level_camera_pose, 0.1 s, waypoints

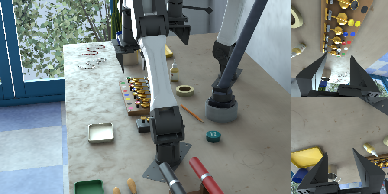R 133 590 1759, -6 100 -3, 17 -1 -98, 75. L -57 610 1515, -5 97 22, -97 0 -23, 68. Camera 705, -1 43 90, 100 3 0
R533647690494600497517499402075 L486653629495597522403500477068

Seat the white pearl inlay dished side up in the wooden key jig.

R533647690494600498517499402075 L487648622495598520403500477075
